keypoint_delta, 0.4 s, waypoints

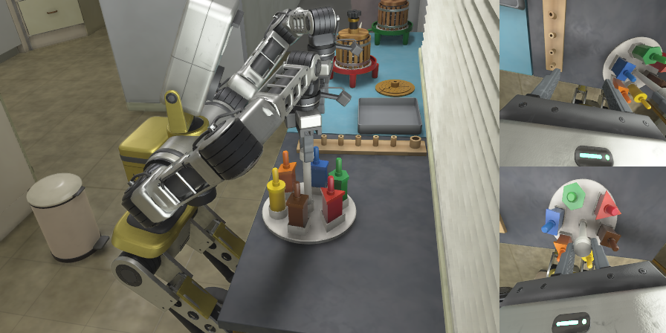R 73 584 923, 0 100 0, 12 0 -99, 31. L 136 556 1123, 0 100 -1, -25 -1 -97, 80. Base. Camera 765, -5 55 83, 100 10 0

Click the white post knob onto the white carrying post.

R499517501503501489501501508 L500500500 B499500500
